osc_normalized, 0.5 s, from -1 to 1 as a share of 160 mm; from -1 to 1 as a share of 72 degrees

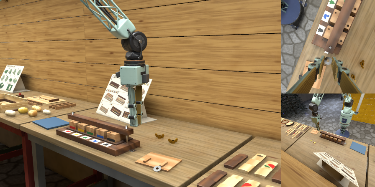R 840 -262 984, 1 0 -100, 96 28 1, 27. Base. Camera -4 -1063 1306, 73 66 -17, 67 -74 -1

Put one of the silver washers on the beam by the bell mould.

[-0.070, 0.270, 0.042, 0.000, 0.000, 0.000, 0.76, 0.000, 0.000, 0.000]
